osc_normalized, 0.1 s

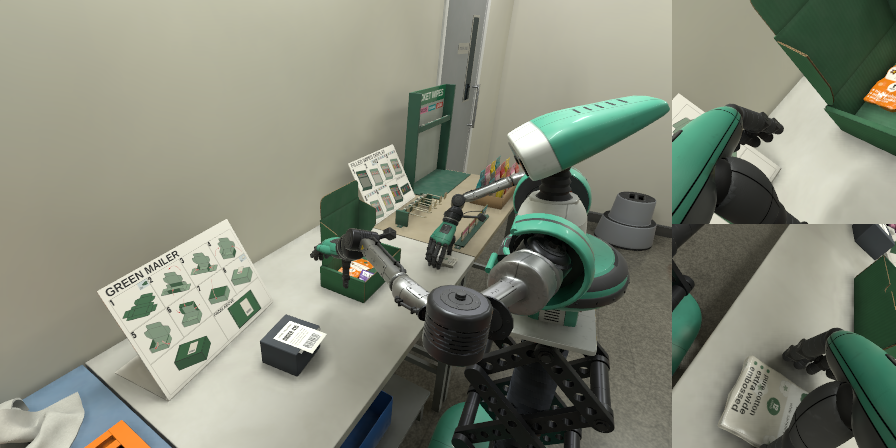R 334 -279 13, 2 1 -100, 14 99 1, 95, tips 15 -8 124, 21 102 126, 5 101 124, -12 102 122, -28 100 104. L 514 212 186, 22 -13 -97, -84 47 -25, 96, tips 15 12 123, 21 -106 124, 4 -106 126, -12 -107 121, -28 -104 102. Base. Camera 54 990 758, 46 -78 -43, -86 -50 -1

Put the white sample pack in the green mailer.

[-0.004, -0.002, 0.015, 0.000, 0.000, 0.000, -0.79, 0.000, 0.012, 0.000, 0.000, -0.010, 0.000, 0.000, -0.018, 0.000, 0.000, -0.013, 0.000, 0.000, -0.006, 0.006, 0.000, 0.000, 0.000, 0.000, 0.000, 0.000, -1.00, 0.000, 0.000, 0.000, 0.000, 0.000, 0.000, 0.000, 0.000, 0.000, 0.000, 0.000, 0.000, 0.000, 0.000, 0.000, 0.000, 0.000, 0.000]
